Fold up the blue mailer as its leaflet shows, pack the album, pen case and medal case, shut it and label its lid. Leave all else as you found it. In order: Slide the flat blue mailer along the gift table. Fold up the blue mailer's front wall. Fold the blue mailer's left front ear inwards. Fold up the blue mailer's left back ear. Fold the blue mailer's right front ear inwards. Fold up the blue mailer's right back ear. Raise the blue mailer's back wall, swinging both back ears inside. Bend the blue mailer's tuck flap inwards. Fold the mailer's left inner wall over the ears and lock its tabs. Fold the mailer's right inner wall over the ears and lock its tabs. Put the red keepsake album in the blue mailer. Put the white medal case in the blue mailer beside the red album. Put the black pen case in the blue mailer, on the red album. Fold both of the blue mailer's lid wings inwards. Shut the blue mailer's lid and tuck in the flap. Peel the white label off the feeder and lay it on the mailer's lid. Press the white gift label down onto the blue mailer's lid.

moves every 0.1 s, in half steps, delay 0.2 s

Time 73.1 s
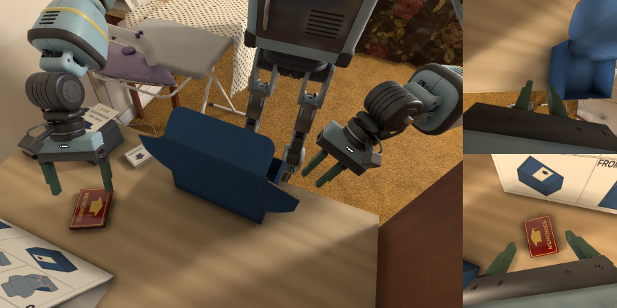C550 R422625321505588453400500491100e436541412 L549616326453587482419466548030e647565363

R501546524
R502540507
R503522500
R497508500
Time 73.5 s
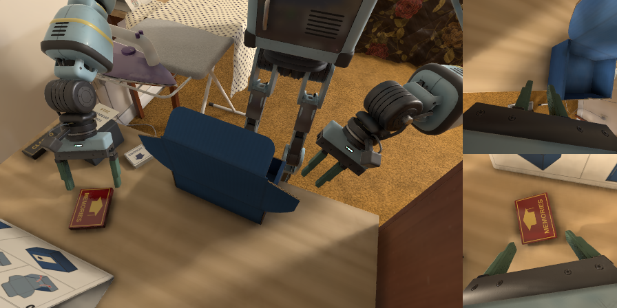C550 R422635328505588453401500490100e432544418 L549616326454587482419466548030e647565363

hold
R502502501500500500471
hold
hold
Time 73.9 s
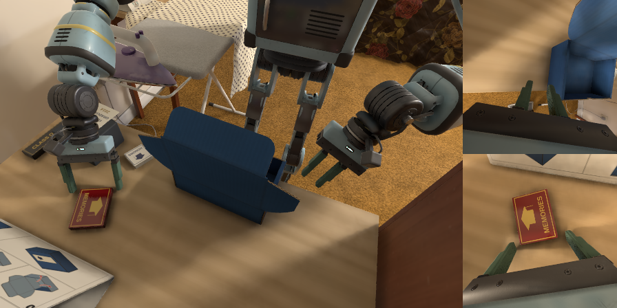C550 R421637328505588453401500490099e434546417 L549616326454587482419466548030e647565363

hold
R500500500500500500493
hold
hold
R500500500500500500504
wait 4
R500500500500500500516
hold
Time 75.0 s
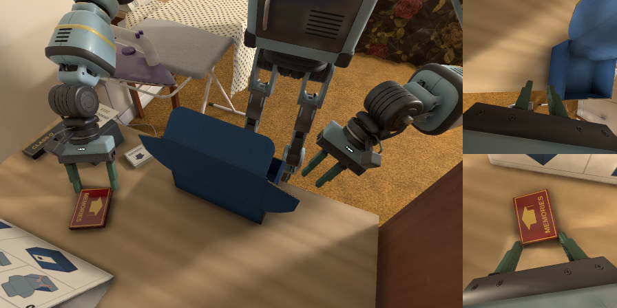C550 R422637328505588453401500490075e434546417 L549616326454587482419466548030e647565363

hold
hold
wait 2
R500498487
R502494466
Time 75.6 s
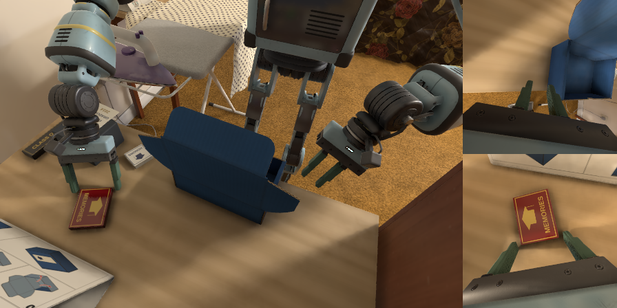C550 R422637328505588453401500490091e434546417 L549616326454587482419466548030e647565363

R507496451
R505500450
R503504461
R502504481
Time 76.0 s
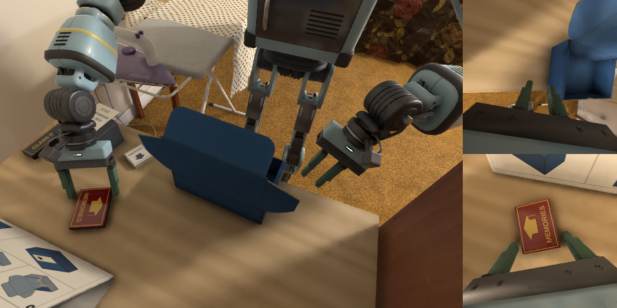C550 R422636322505588453401500490091e440549412 L549616326454587482419466548030e647565363

hold
R497500500
R500500500500500500478
hold
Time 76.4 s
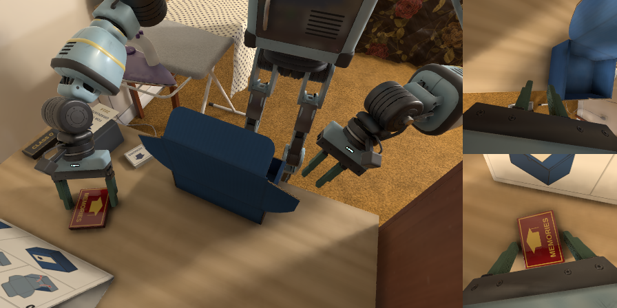C550 R423637318505588454401500490091e450553405 L549616326454587482419466548030e647565363

hold
hold
hold
hold
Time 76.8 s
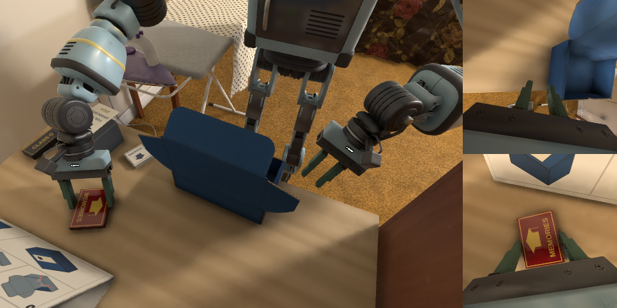C550 R423637318505588454401500490075e450553405 L549616326454587482419466548030e647565363

R502476501500498500490
R503452505503496500500
R509436520508486499500
R527434546518472500500e439430530
R537430565524462499500
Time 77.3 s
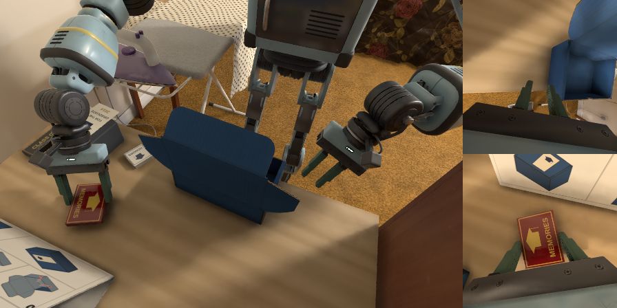C550 R423630318506589455401500487075e443548408 L549616326453587482419466548030e647565363

R539434579523458498500
R538446586517458496500
R538454589509460495500e449458565
R544462588502462494500e451466571
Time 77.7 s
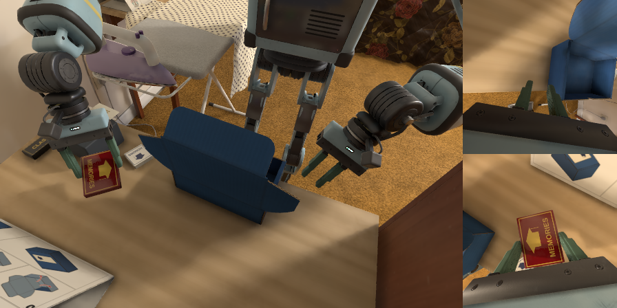C550 R431616332517594472408505461074e431534416 L549616326454587482419466548030e647564363

R552470587495464493500e456476578
R564482579489464494500e466488573
R580488563485466493500e476492558
R592500545487468494500
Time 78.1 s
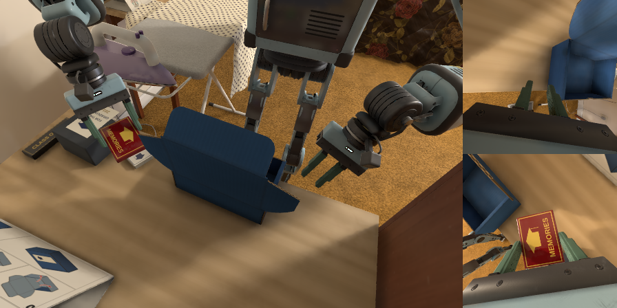C550 R441609350527594477422508438074e420527431 L549616326454587482419466548030e647565363

R599504522487472497500
R603504504488474498500
R604510493493478496500
R602510483494480498500e526508444
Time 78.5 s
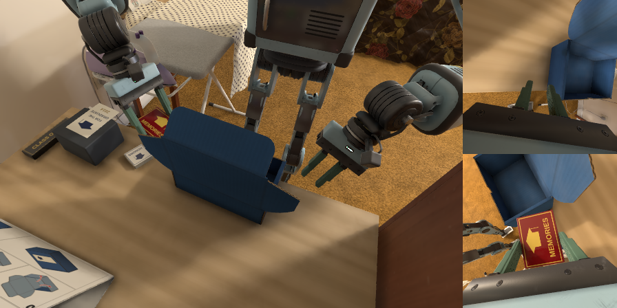C550 R461608358535590475438502422074e417527439 L549616326453587482419466548030e647565363

R600510476496482499500e533506434
R601506469498482499500e540510429
R599510468500482497500e544516428
R580506472498486499500e540512442
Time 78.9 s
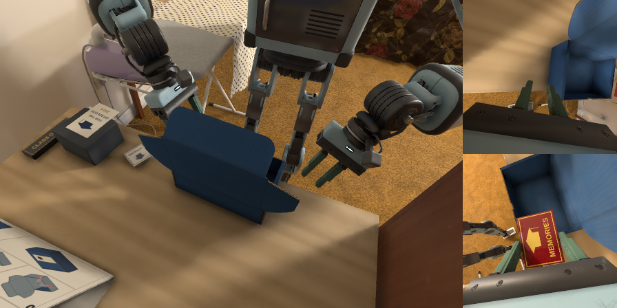C550 R483610354540589477450500413074e422529428 L549616326454587482419466548030e647564363

R540502486e521506471
Re505500494
hold
hold
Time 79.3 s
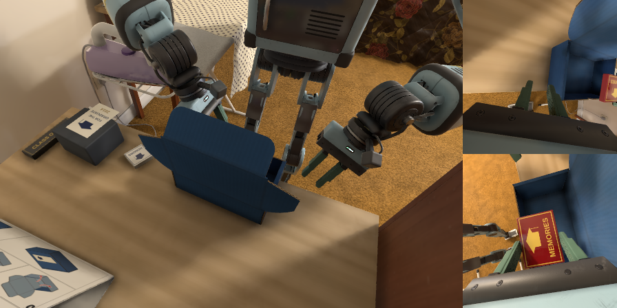C550 R497611349542588480458500409074e430531416 L549616326453587482419466548030e647564363

hold
R495534478500496500500
R489572460500492500500
R493594471501494498500
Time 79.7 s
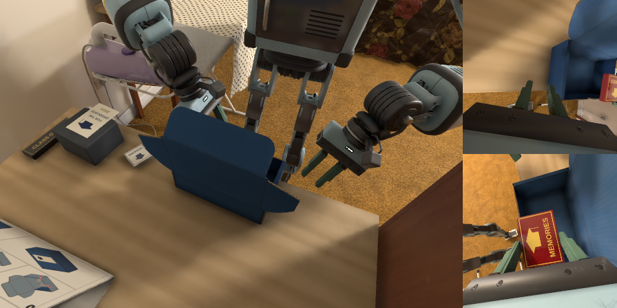C550 R496612349542588480458500409074e430531416 L549616326454587482419466548030e647565363

R497592487e531554487
R500576500e525540492
R499550502499500502510
R500524500
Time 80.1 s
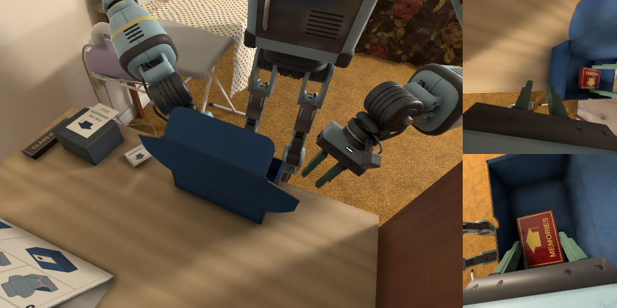C550 R495631344544588482461501408074e437543412 L549616326454587482419466548030e647565363

hold
hold
R500500500
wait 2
R500456500
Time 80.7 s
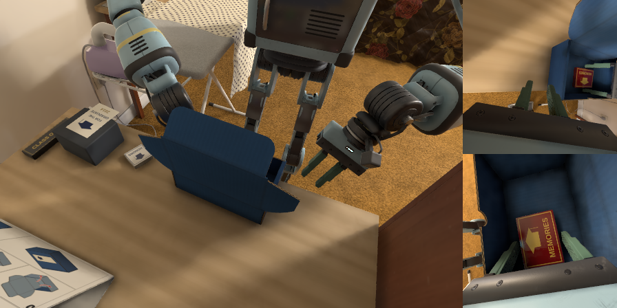C550 R495636344543588482461500408084e439547412 L549616326454587482419466548030e647564363

R497414503500502500500
R488398508500512500500e458432520
R479414522500524500500e457434530
R465440533500540500500
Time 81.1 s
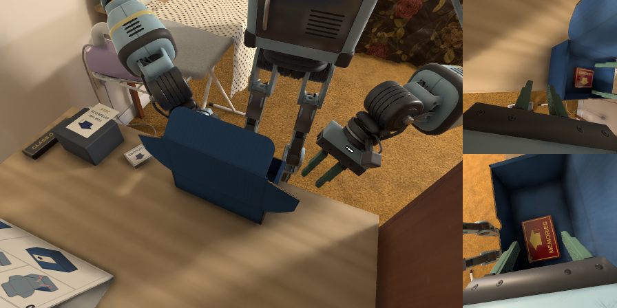C550 R494624344543588481459500409084e436541413 L549616326453587482419466548030e647564363

R453462541500554500500e449472565
R451482547503562500500e454500571
R453486544503566500500
R454490540503566503500
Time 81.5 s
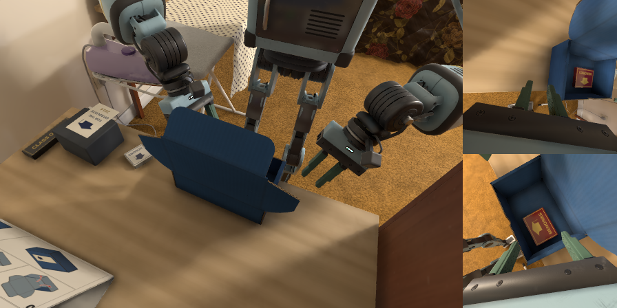C550 R486613352534588468432500426084e426530422 L549616327454587482419466548030e647564363

R455502538506564502496
R456510531507564501500
R455518523510564500500
R451526512513564500500
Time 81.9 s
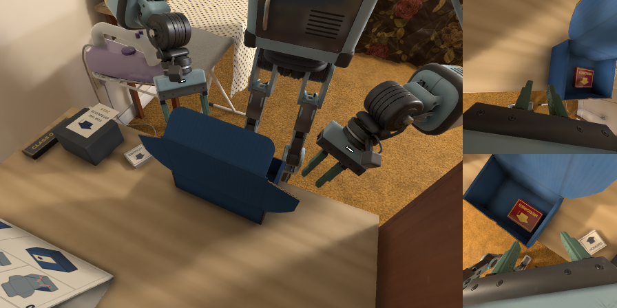C550 R477611360515590459406500466080e420532435 L549616326454587482419466548030e647565363

R448528504513562500500
R441528496510562500500e507510488
R435526488510562500500
R427524481510564498500
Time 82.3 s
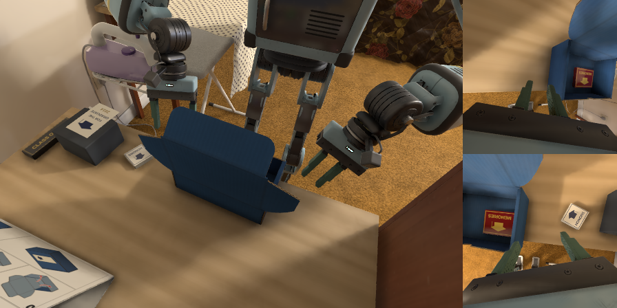C550 R466617363497593465401501512080e420536437 L549616326454587482419466548030e647565363

R423522478509564495500
R418516477507562495500
R421510476507558495500
R452506486505536497500
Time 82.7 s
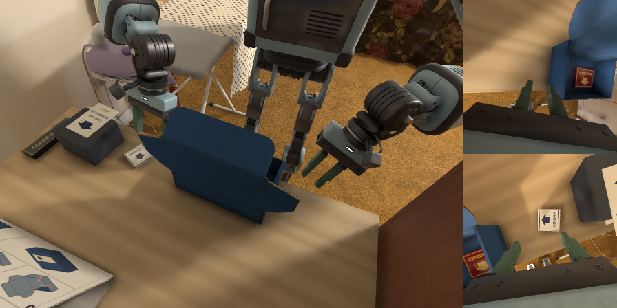C550 R450622359484596476417501556080e422539433 L549616326454587482419466548030e647565363

R484502494e502496491
Re500494497
hold
R500504500
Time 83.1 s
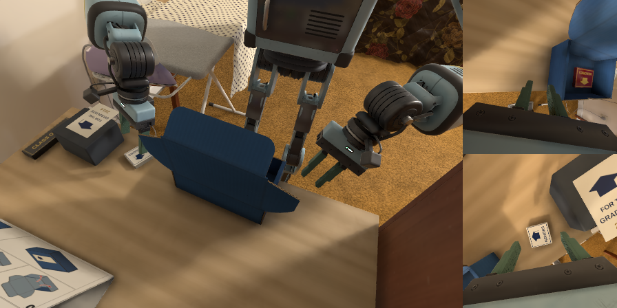C550 R441623356482597483432500573080e423539431 L549616326454587482419466548030e647565363

R501534496500498500500
R501562493500496500500
R499566494
R500548497
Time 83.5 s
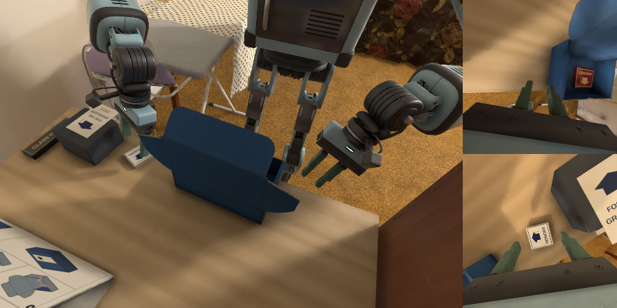C550 R441628356482597483431500572080e424540430 L549616326454587482419466548030e647565363

R501526498
hold
hold
R500500500500500500471
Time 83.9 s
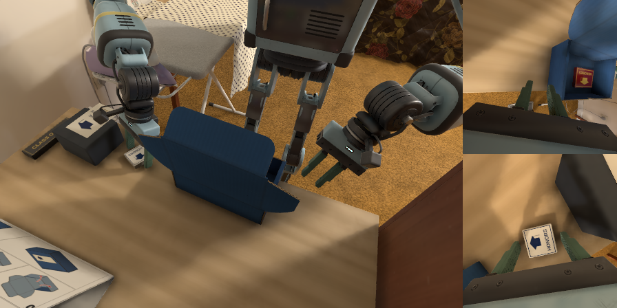C550 R441637355482597482430500572080e426546428 L549616326454587482419466548030e647565363

hold
hold
hold
R500500500500500500493
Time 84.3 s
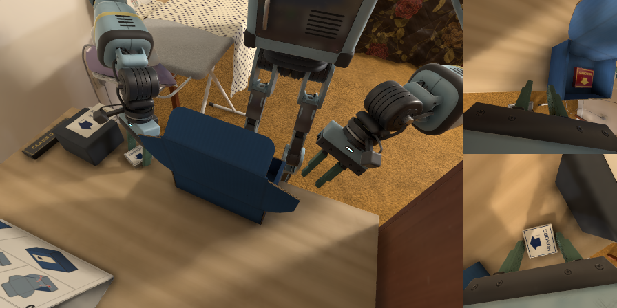C550 R441637355482597482430500572057e427546428 L549616326454587482419466548030e647565363

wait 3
R507468501497498500500e491480505
R521438499497494500500e484466507
R549430494494484498500e488468505
R578442494493476499500e495480496
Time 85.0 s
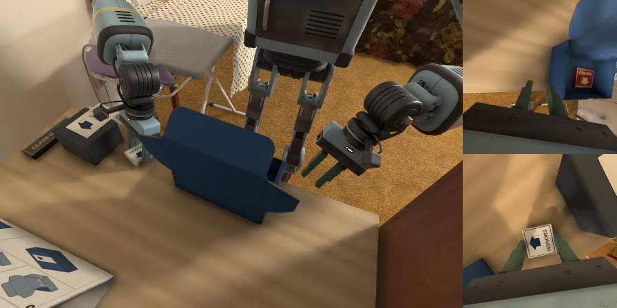C550 R442632355482596481429501571055e426545429 L549616326454587482419466548030e647565363

R590442491492474501500e503484487
R594446492495474503500e509488476
R595450488495476506500e520488460
R600458486499478507500
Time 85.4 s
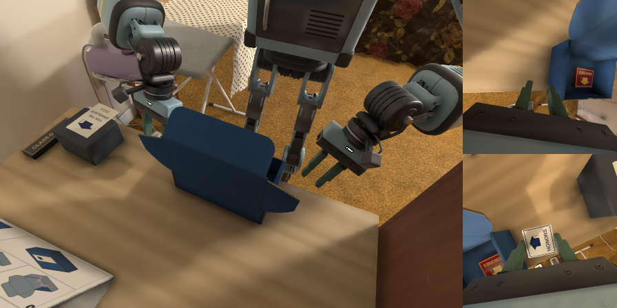C550 R459619354486595473419504558055e424539428 L549616326454587482419466548030e647565363

R601470482504484508500
R602480477505488507500
R605492473506492502500e567504425
R605498470506494499500e573506428
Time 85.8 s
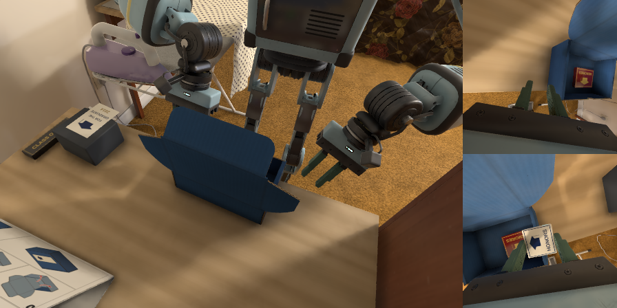C550 R480611350485595471411499545055e431538417 L549616326454587482419466548030e647564363

R603502466504496498500e577510434
R603506466504498495500e581514442
R602506465504498495500
R596510468502498494500
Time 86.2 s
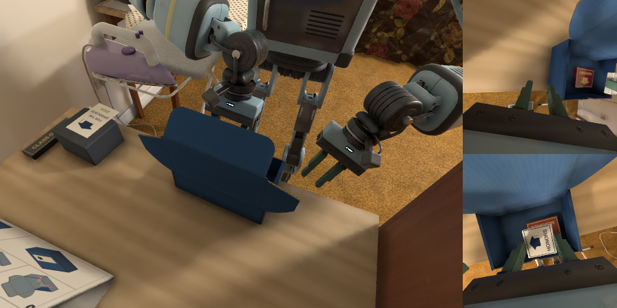C550 R503611343486596475409498542055e446540402 L549616326454587482419466548030e647565363

R561506480501500496500
R521502494
hold
hold
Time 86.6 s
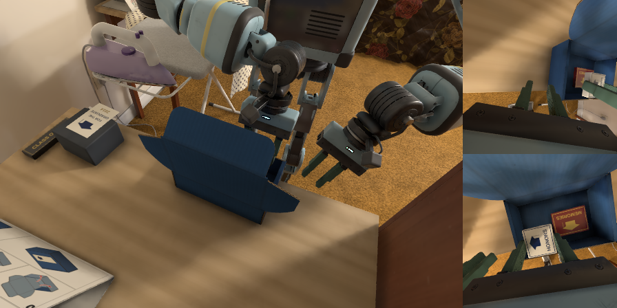C550 R519612338489597476409500542055e462543393 L549616326454587482419466548030e647565363

hold
hold
R492538488500498500500
R487576479500496500500
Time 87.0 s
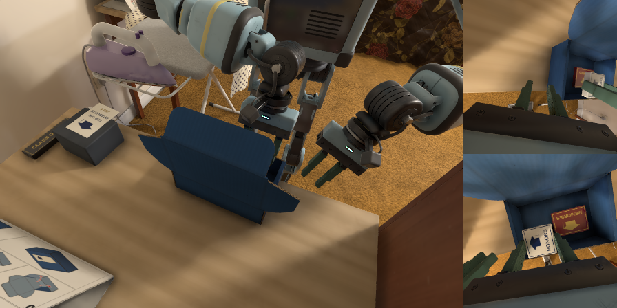C550 R519612338489597476409500542055e462543394 L549616326454587482419466548030e647565363

R490596484e523542506
R496592492e526538506
R498572499
R502548501500500500510
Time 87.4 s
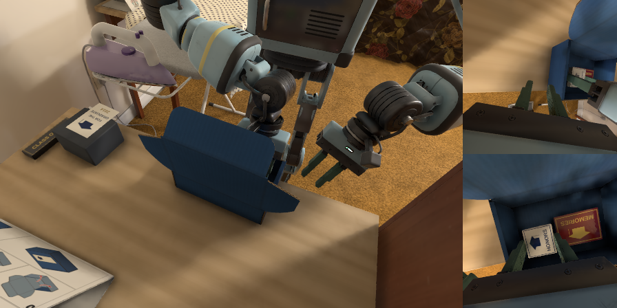C550 R517628335490597476408500540055e465549394 L549616326454587482419466548030e647565363

R500520500
R500506500
hold
hold
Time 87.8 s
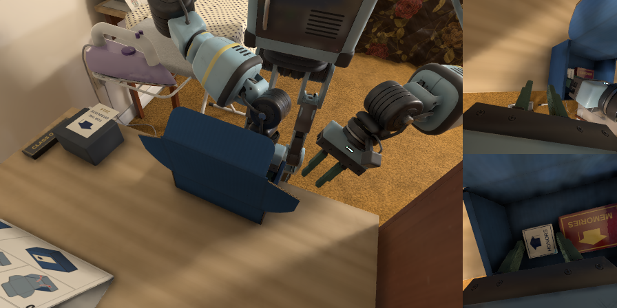C550 R517636335490597476408500540065e469554395 L549616326454587482419466548030e647564363

hold
R500456503
R497414503
R483398504499500502500e458444494
R467412512499502502500e449448502
R438436519497502503500e434460521
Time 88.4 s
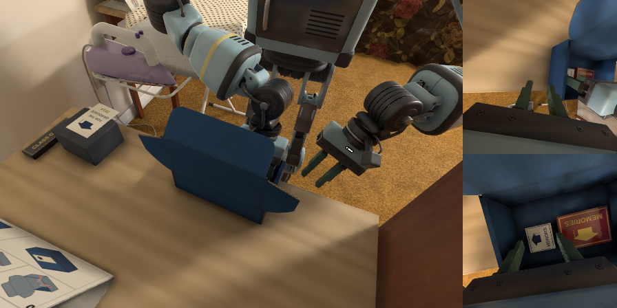C550 R517627335490597476408500540065e465550395 L549616326453587482419466548030e647564363

R413460524495502503500e423470537
R399472528493502505500e417474548
R396476531495502503500e419478555
R398478530496502502500e422480560
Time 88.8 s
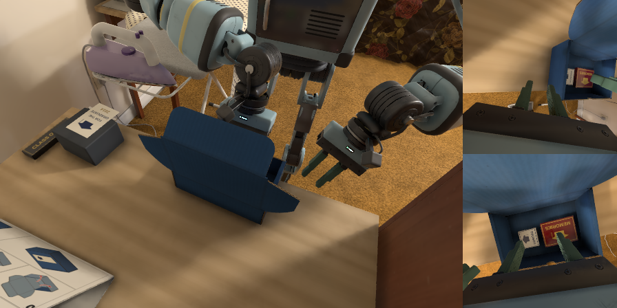C550 R505613339488596473409500541065e452541399 L549616326453587482419466548030e647564363

R399480528e428478565
R398486530497500500500e434480570
R398486530497500500500e439480574
R398490530498500499500e445482576
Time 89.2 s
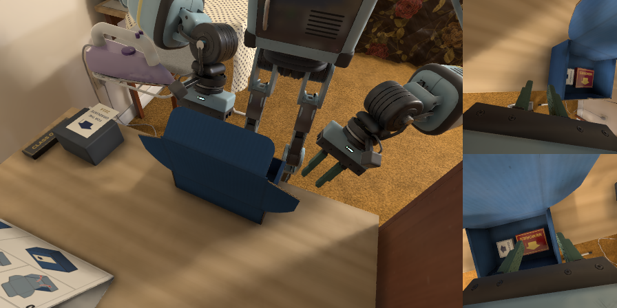C550 R482608345486594470409500542065e435537412 L549616326454587482419466548030e647565363

R398492530497500497500e451484579
R399492528e459484578
R399496528498498499500e465484574
R397498527500498497500e471486572
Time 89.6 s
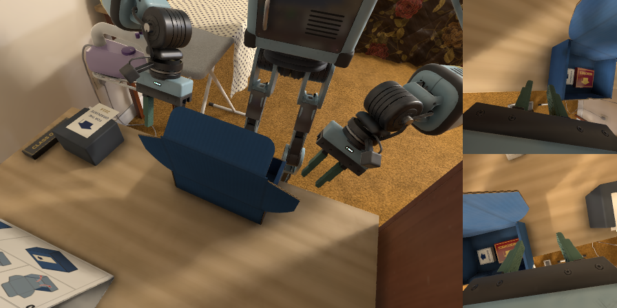C550 R460606352487594468409501542065e423533428 L549616326454587482419466548030e647565363

R399502528501498496500e475488568
R395500527498498496500e481486564
R398508530501498496500
R397504527501498496500
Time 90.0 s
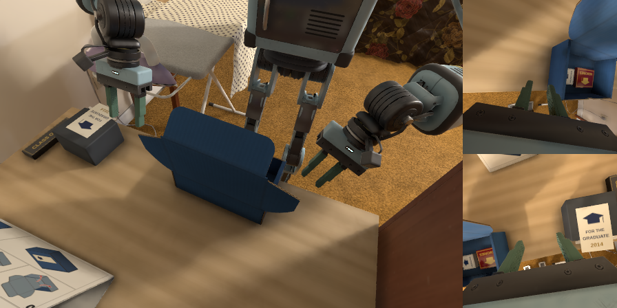C550 R438605358489594467409503541065e416529444 L549616326453587482419466548030e647564363

R397508527501498496500
R399510525501498496500
R399514525501498496500
R400518524503498497500
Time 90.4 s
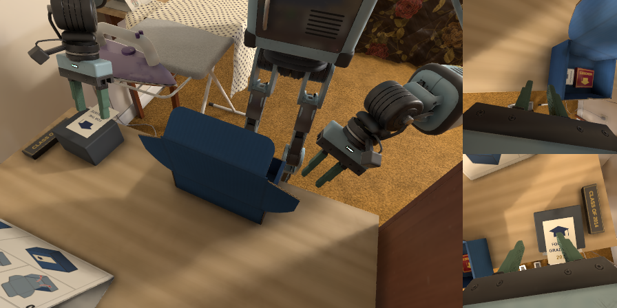C550 R416606364492594467408506539065e414528454 L549616326454587482419466548030e647565363

R397522524503498497500
R398528520504500498500e504510480
R404536516506502499500e508516462
R421554505509508508500
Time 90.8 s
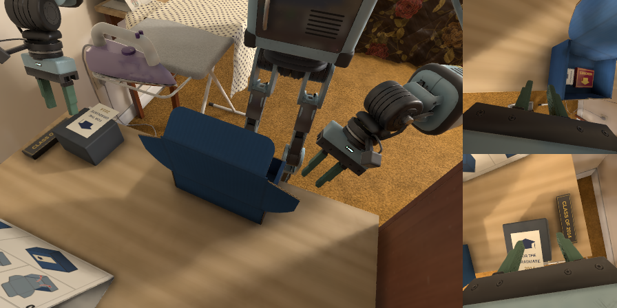C550 R393610370496595469408508538065e414530457 L549616326454587482419466548030e647565363

R444566498513514513500
R473548496510512510500
R490516497
hold
